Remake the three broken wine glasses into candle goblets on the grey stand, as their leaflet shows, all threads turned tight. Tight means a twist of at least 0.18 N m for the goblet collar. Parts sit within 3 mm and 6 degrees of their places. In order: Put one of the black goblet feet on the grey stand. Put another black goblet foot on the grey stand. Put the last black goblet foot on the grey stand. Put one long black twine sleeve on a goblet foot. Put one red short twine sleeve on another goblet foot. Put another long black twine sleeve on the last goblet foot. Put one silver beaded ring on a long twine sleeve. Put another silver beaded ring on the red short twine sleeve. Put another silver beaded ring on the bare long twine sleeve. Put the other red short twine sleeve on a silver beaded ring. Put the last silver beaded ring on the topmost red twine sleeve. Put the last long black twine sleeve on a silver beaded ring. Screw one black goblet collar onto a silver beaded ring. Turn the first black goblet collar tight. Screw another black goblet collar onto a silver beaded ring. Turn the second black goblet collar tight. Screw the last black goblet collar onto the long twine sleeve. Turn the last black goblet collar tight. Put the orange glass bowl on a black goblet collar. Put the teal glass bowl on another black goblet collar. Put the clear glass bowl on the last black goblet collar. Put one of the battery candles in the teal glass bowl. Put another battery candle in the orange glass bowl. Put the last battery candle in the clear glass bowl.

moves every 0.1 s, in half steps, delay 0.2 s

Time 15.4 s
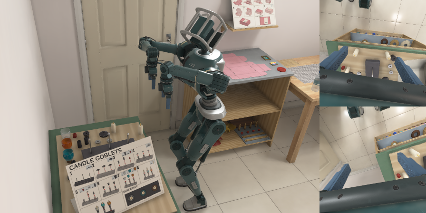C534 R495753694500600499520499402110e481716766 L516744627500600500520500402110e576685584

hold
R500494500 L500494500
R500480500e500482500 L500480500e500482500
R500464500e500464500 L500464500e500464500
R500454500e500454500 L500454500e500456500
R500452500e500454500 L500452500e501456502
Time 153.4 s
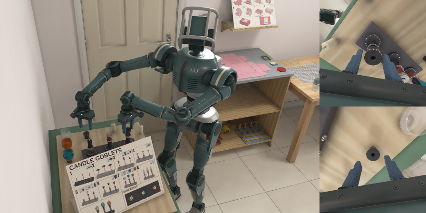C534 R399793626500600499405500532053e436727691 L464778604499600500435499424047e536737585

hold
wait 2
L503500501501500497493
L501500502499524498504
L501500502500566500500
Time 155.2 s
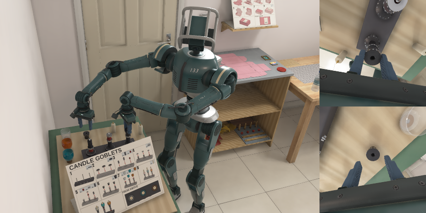C534 R399793626500600499405500532053e436727691 L464778604500600500459500591036e536729582

L501500502499606503500
L501500502498606501500e499494498
L501500502498604501500
L501500502499606503500
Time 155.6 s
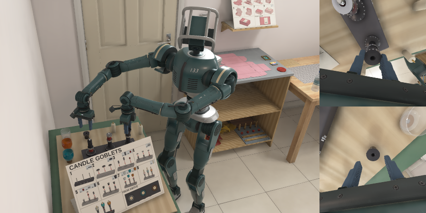C534 R399793626500600500405500532053e436727691 L464778604500600500538500593036e536726581

L501500502499606503500
L501500502499604503500
L501500502499604503500
L501500502499606503500
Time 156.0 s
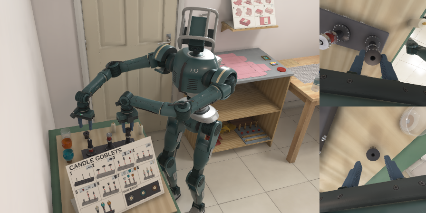C534 R399793626500600499405500532053e436727692 L464778604501600500593499537036e535725581

L501500502499606503500
L501500502499604503500
L501500502499604503500
L501498502501604502500e504504498
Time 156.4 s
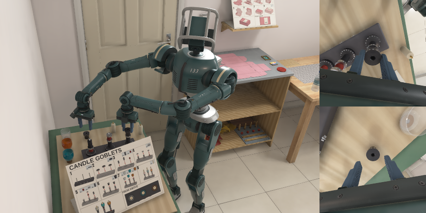C534 R399793626500600499405500532053e436727692 L464779604501600499592499460036e535723581

L501498502501604502500
L502498504501606502500
L502498504501582502500
L502498504501540502500
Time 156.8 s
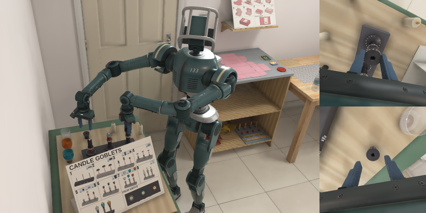C534 R399793626500600499405500532053e436727691 L464779604500600499526499404036e535722580

hold
hold
L500500500500500500500
hold
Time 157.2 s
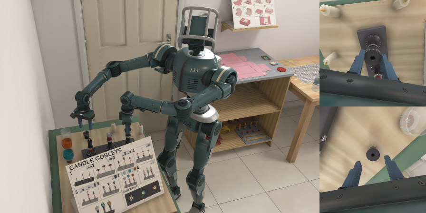C534 R399793626500600500405500532053e436727691 L464779604499600500499500400036e536722580

hold
hold
L501500502500500500511
hold
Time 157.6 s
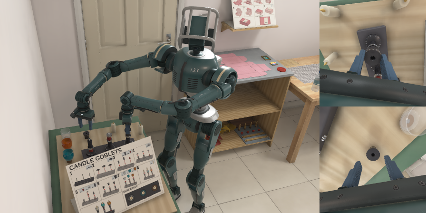C534 R399793626500600499405500532053e436727691 L464779604500600500499500400036e536722580

hold
hold
L499500498500496500500
L500500500502462499500
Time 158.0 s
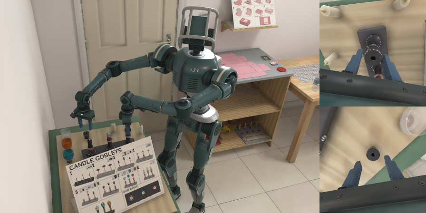C534 R399793626500600499405500532053e436727691 L464779604500600500498500400047e536722580

L501498502502422499500
L501498502501402497500
L500500500501396497500
L498500501500394500500
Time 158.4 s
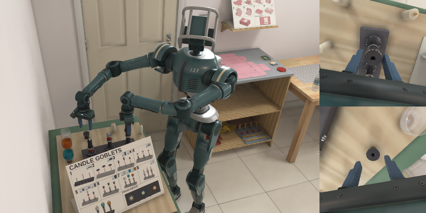C534 R399793626500600499405500532053e436727691 L464778604500600500537500407047e536722580

L500500500500396500500
L500500500502396499500
L499500498502394499500
L500500500501394497500e500512504
